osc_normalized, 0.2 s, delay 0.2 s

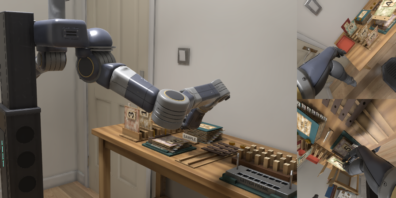R 466 -193 136, -8 99 -11, 1 -11 -99, 0, tips 15 40 123, 25 52 125, 3 52 124, -9 35 65, -21 41 53. L 307 275 259, -12 0 -99, -96 24 12, 96, tips 15 12 123, 21 -106 124, 4 -106 125, -13 -107 122, -28 -104 102. Base. Camera -396 -1170 443, 57 80 -18, 81 -58 2

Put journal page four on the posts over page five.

[0.001, 0.000, -0.008, 0.000, 0.008, -0.001, 1.00, 0.000, 0.000, 0.000, 0.000, 0.000, 0.000, 0.000, 0.000, 0.000, 0.000, 0.000, 0.000, 0.000, 0.000, 0.000, 0.000, 0.000, 0.000, 0.000, 0.000, 0.000, -1.00, 0.000, 0.000, 0.000, 0.000, 0.000, 0.000, 0.000, 0.000, 0.000, 0.000, 0.000, 0.000, 0.000, 0.000, 0.000, 0.000, 0.000, 0.000]
